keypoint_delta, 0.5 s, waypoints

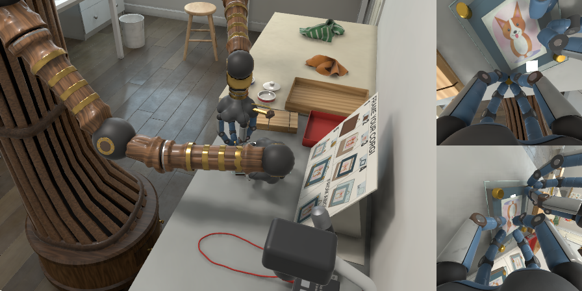R 152 771 872, 0 67 75, 70 -53 48, 27, tips 0 -23 179, 24 0 179, 0 24 179, -24 0 179. L 74 778 979, 1 100 0, 30 0 -95, 13, tips 0 17 180, 18 0 179, 0 -16 179, -15 0 179. Base. Camera 822, 1 63 77, 100 -2 0

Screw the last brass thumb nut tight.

R498510502493504495506496504t500492503i500500500m500500500r480489507 L501501499518499500483499503t500506499i506500499m500494500r494500499 B500500500
